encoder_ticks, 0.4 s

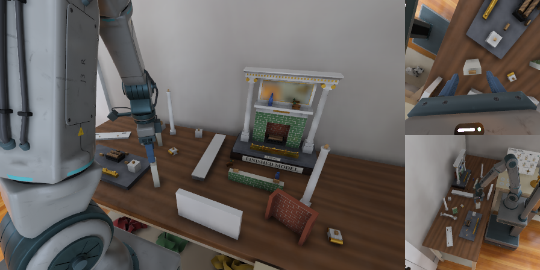R joints 17 16 37 130 -16 38 -95, 405 103 140, 0 0 -100, 81 59 0, 66. Torso joints 528. Base. Camera -16 -258 525, 79 33 -52, 37 -93 -2
2241,2226,2474,3531,1871,2483,972,66,528,0,0,2048

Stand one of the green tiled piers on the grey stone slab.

2186,2302,2415,3555,1788,2394,1050,66,528,0,0,2048
